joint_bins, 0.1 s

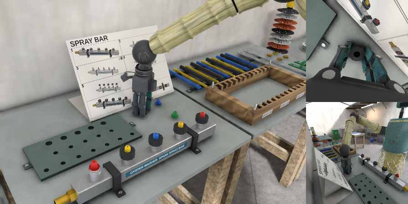R joints 117 22 35 83 -53 -55 22, 863 -180 22, 0 0 -100, 25 -97 0, 39. Torso joints 633. Base. Camera 273 530 613, 52 -68 -52, -77 -63 6

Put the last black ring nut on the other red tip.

128 128 128 128 128 127 126 63 128 128 128 128
